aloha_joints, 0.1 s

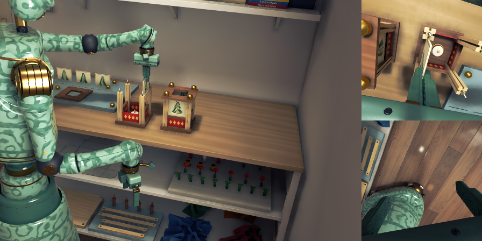R joints 6 -1 11 102 136 123 126, 371 -297 681, 0 0 -100, 0 -100 0, 110. L joints 87 10 -61 63 119 -137 -31, 592 89 1005, 0 -1 -100, -78 63 0, 1. Torso joints 305. Base. Camera -17 -1366 1625, 43 77 -47, 89 -46 6
[1.519, 0.183, -1.070, 1.100, 2.084, -2.391, -0.537, 0.01, 0.102, -0.023, 0.196, 1.782, 2.382, 2.151, 2.196, 1.00, 0.305, 0.000, 0.000, 0.000]

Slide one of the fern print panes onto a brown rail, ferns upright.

[1.459, 0.179, -1.066, 1.114, 1.988, -2.339, -0.575, 0.00, 0.102, -0.023, 0.195, 1.782, 2.381, 2.151, 2.196, 1.00, 0.305, 0.000, 0.000, 0.000]
